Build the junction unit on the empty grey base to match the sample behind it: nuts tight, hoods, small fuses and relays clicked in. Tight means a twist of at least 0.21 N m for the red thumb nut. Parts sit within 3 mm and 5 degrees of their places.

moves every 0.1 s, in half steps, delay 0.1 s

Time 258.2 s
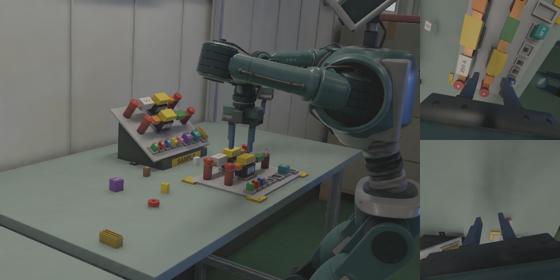C514 R547592703499600500596500474036e619533724 L526597610500600500592500461047e507528540

L424502419500448502500
L421500416498448502500
L421500416498448500500
L422500418498448500500
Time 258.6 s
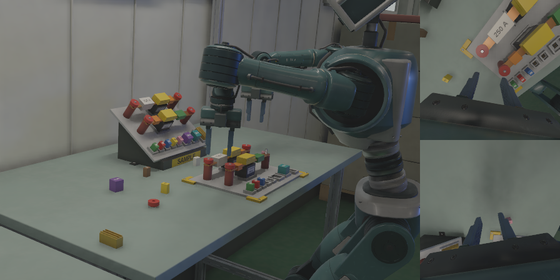C514 R547592703499600500596500474036e619533724 L508596590500600500600500504047e510529515

L422500416498446500500
L422500418500448502500e526500441
L422502418500448502500
L422502418500448502500
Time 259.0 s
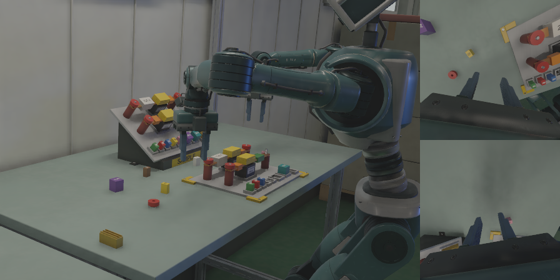C514 R547592703499600500596500474036e619533724 L493597575501600500593499538047e514530504

L426510421498450500500
L431528428498454500500
L445550440500462500500
L464572462500474502500
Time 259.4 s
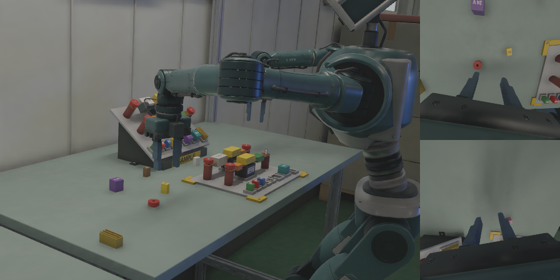C514 R547592703499600500596500473036e619533724 L478599558501600500572499569047e518532497

L481576479500486502500
L493556493
L500532500
L502514502
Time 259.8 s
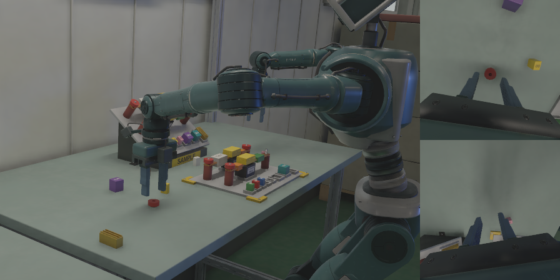C514 R547592703500600500596500473036e619533724 L472614552501600500563500578047e517539497

hold
hold
L500510500500506500500e497494506
L500522500500514500500e497502504
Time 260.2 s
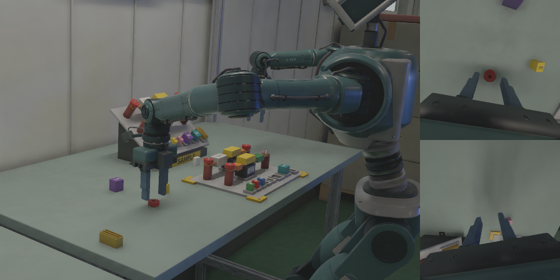C514 R547592703500600500596500474036e619533724 L473615552500600500563500577047e517538497

L500526500502516500500e497510504
L502524498502516500500
L502514498
L500504500
